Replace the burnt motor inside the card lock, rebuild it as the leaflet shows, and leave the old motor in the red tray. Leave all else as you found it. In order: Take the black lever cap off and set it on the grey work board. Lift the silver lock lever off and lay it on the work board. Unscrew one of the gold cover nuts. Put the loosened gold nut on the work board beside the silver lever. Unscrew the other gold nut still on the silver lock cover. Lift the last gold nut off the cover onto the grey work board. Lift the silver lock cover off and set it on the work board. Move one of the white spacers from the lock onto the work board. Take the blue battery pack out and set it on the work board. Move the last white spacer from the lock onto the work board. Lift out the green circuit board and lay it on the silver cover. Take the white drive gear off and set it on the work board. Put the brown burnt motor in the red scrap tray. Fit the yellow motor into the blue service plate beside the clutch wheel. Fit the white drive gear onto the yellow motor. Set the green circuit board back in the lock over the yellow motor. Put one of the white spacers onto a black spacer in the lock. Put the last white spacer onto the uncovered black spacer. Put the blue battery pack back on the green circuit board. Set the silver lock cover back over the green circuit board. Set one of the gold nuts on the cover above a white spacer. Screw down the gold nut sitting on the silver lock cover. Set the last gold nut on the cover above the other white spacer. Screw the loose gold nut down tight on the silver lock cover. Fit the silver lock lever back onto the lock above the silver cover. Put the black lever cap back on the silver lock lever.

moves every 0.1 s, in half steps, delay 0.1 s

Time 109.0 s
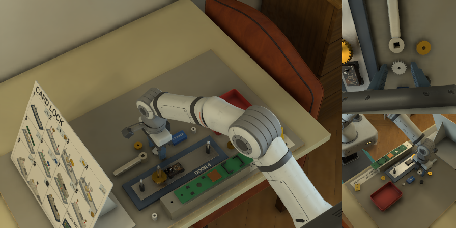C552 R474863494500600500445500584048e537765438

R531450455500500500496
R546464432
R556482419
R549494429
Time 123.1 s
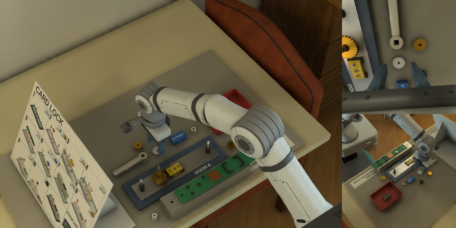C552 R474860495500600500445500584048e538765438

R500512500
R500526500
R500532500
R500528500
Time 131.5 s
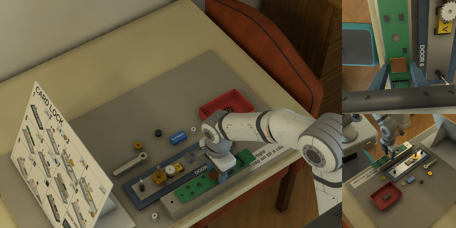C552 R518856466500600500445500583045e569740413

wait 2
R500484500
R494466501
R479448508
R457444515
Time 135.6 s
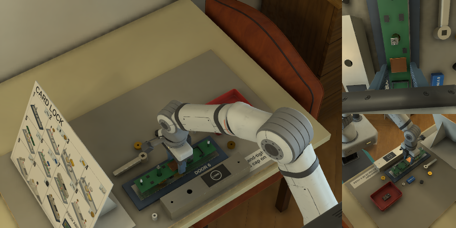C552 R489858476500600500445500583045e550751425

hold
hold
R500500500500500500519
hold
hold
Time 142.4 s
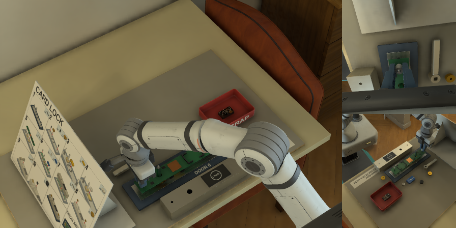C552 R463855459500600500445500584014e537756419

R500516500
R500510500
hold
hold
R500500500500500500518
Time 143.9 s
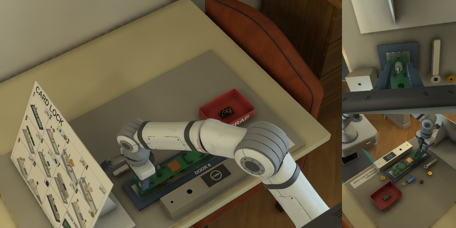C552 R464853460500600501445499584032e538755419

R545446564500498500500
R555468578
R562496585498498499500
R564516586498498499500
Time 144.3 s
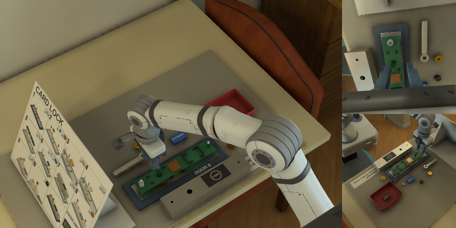C552 R472843472500600501445499583032e545752422

R563534587500498500500
R561540586
R562540585500498500500
R561540583
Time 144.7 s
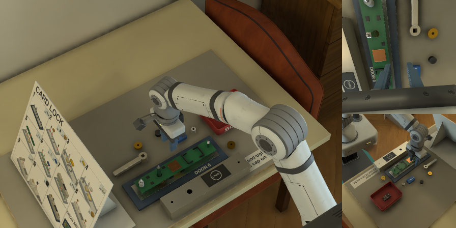C552 R485848490500600500444500583032e548754431

R560540585500498500500
R558540580
R546532562503498499500
R532520544503498499500
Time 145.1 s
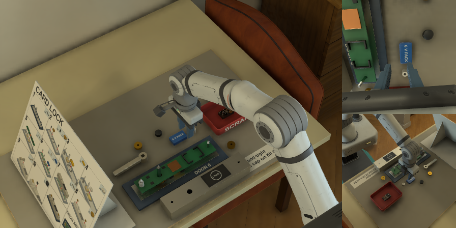C552 R498857507500600499442501582032e550759441

R515508521
hold
hold
hold
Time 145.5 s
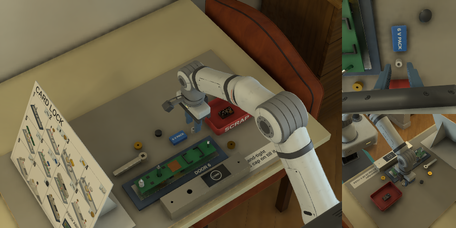C552 R502860513500600500442500581032e551761445

R500514500
R500526500
R500532500
R500528500500500500477
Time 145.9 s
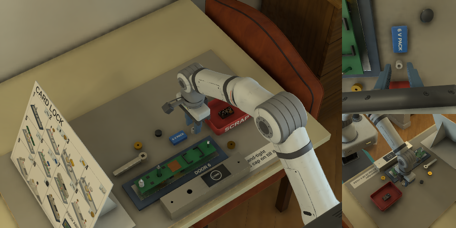C552 R502863513500600500442500581032e550762446

R498520499
hold
R500502500
hold
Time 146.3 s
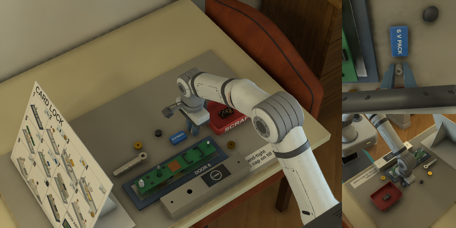C552 R502867513500600500442500581015e550763447

hold
R501500498500500500495
hold
hold
R500500500
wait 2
R500482500
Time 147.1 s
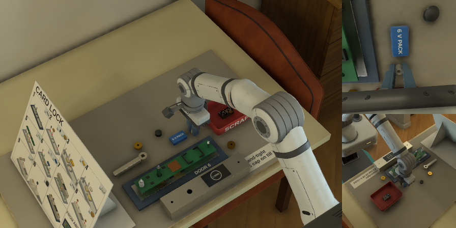C552 R502867513500600500442500581014e550763447

R502462497
R510440480
R519430462500502500500
R527430442500504500500
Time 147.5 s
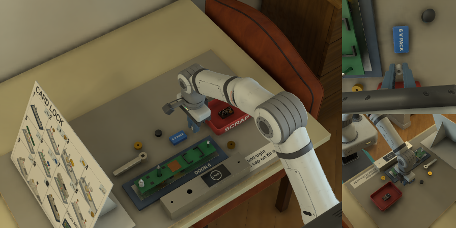C552 R503858511500600500442500581014e554757441

R536438428500504500500
R537456426498504499500
R533472433498504499500
R521496456
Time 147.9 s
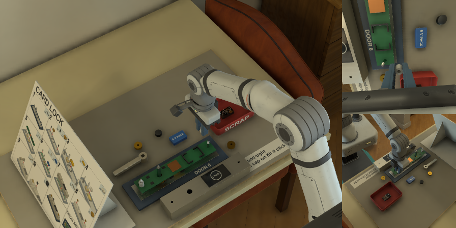C552 R510847498500600501444499583014e560749431

R512510477
R504514493
hold
hold
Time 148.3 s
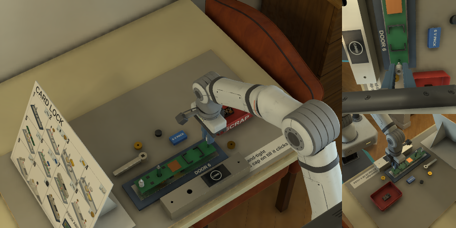C552 R513848492500600500445500583014e563746426

hold
R500502500
R500508500
R500516500
R500522500
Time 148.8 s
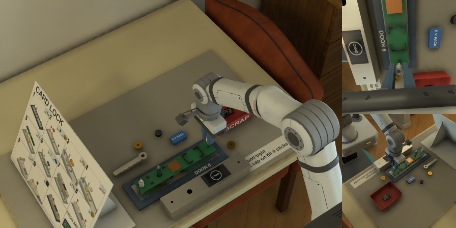C552 R513849492500600500445500583014e563747427

R500520500
R500514500
hold
hold
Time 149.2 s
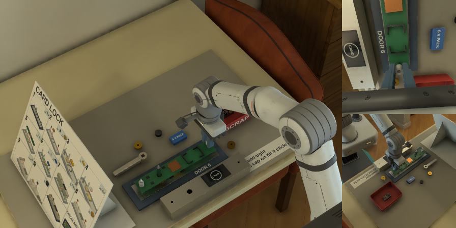C552 R513853492500600500445500583014e562747428

hold
R500506500
R500512500
R500518500
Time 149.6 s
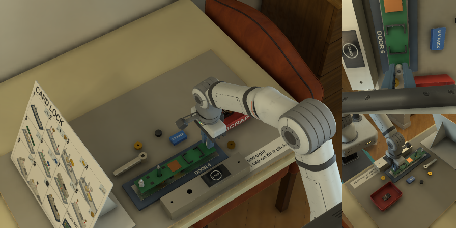C552 R513854492500600500445500583014e561748429

R500520500
R500516500
R500510500
hold
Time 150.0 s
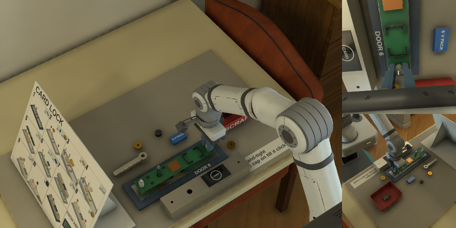C552 R513857492500600500445500583014e560749430

hold
R500500500500500500518
hold
hold
R501498498
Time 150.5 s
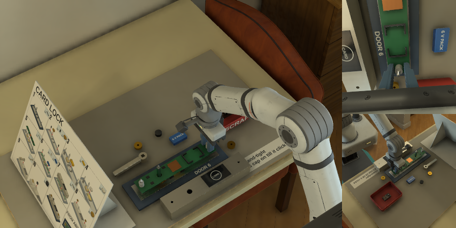C552 R513857492500600500445500583029e560749430

hold
hold
R500500500
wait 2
R499480502
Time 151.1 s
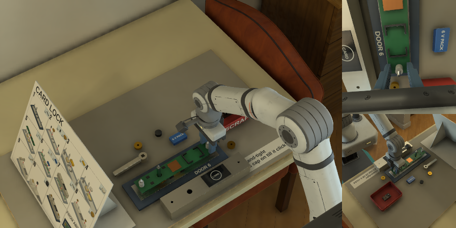C552 R513857492500600500445500583032e560748430

R496458502500500500514
R487436509
R473434516
R452470531
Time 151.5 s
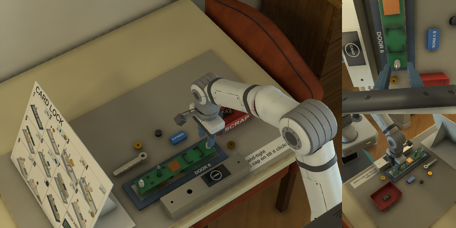C552 R510846494500600500445500583043e562747428

R434516544
R426554550
R426564546
R441554536
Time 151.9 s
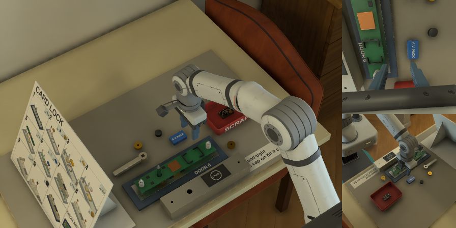C552 R496854503500600500445500583046e550757438

R460540526
R480520513
hold
hold
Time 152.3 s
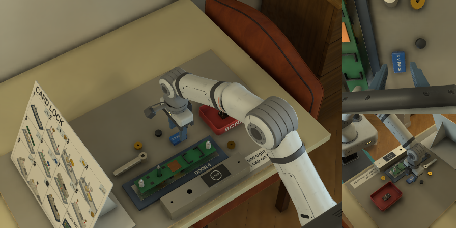C552 R490859506500600500445500583046e546762442

hold
R500512500
R500526500
R500532500
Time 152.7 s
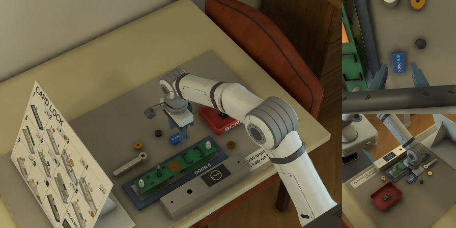C552 R490860506500600500445500583046e546762442

R500528500500500500477
R501518498
R500510500
hold
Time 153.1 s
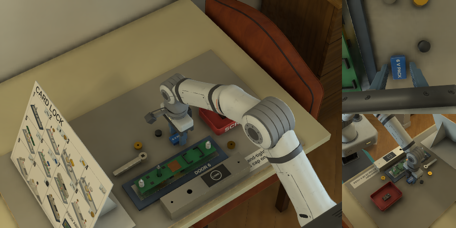C552 R490866506500600500445500583039e544764444

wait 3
R500500500500500500493
hold
hold
R500486500
R502470497500500500504
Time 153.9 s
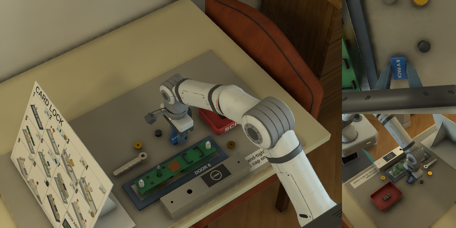C552 R490866506500600500445500583029e544764444

R509450486
R515442472
R525448449
R534464432
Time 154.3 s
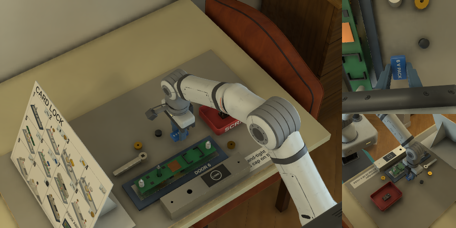C552 R492857504500600500445500583029e547760440

R538482422
R538494425
R528504444
R517508466
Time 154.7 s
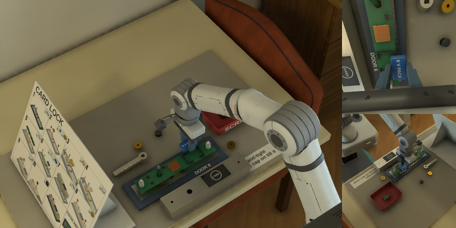C552 R500853487500600500445500583029e556749427

R507508485
hold
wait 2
R500500500
R500504500
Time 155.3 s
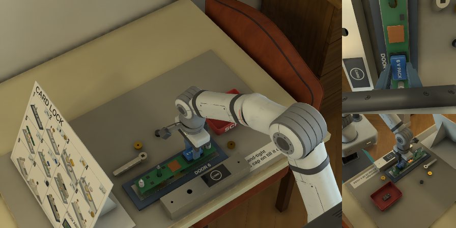C552 R501854484500600500445500583029e557748426

R502510501
R502512501
R500510500
R501508498
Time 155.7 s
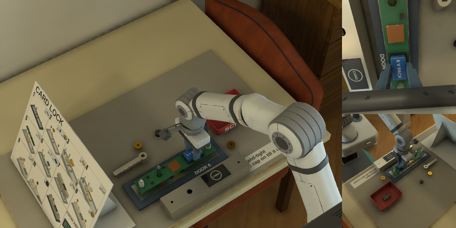C552 R501856485500600500445500583029e556749427

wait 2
R500502500
hold
R500502500500500500517
R500500500
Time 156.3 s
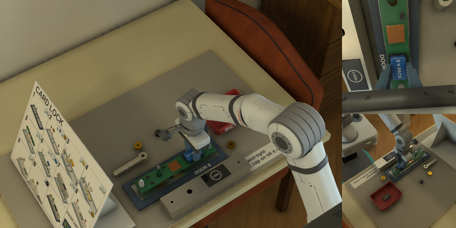C552 R501856484500600500445500583029e556749427

hold
hold
hold
hold
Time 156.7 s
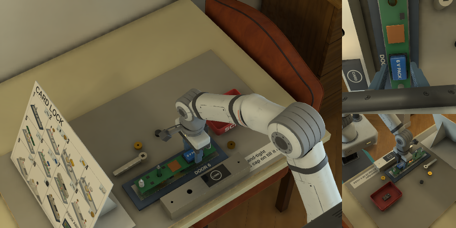C552 R501856484500600500445500583046e556749427

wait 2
R500486500
R501472498
R507462485
R512462470500500500532
